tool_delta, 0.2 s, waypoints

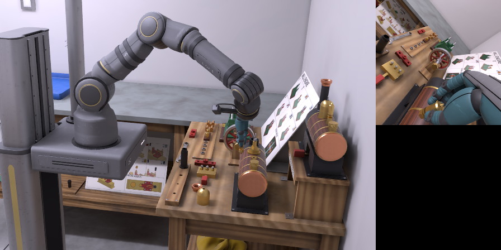R 171 458 1132, 4 100 1, 18 -2 98, 7, tips 13 29 105, 20 49 105, 5 49 105. Base. Camera 636, 1 34 94, 100 -4 0

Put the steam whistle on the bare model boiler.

R463499489498498496493t500507498i500498500m500497498 B500500500
